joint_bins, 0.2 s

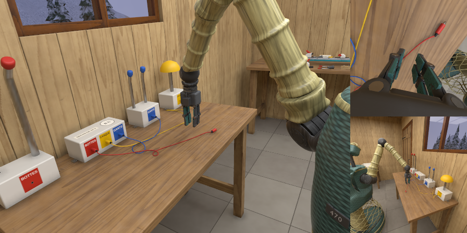R joints 155 5 -67 126 32 -42 48, 327 -659 91, 0 -2 -100, -68 74 -1, 30. Torso joints 465. Base. Camera 662 320 548, -23 -89 -38, -95 28 -8

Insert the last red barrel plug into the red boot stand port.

130 133 112 138 134 135 135 69 128 128 128 128
